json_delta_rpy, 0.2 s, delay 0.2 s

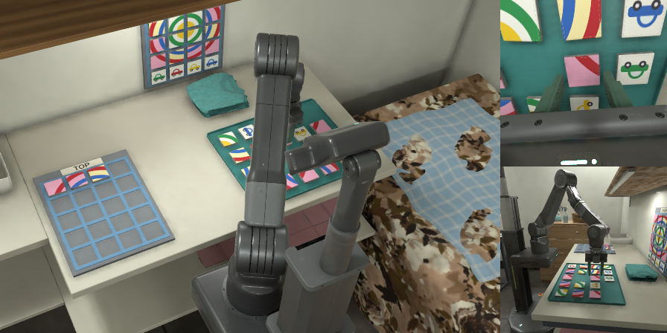R 508 -340 44, 0 0 -100, 100 6 0, 53. Base. Camera -678 526 1473, 57 -37 -74, -47 -88 7

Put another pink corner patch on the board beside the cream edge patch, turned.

{"arm": {"position": {"x": -0.1, "y": 0.4, "z": -3.9}, "grip": 0.52}}
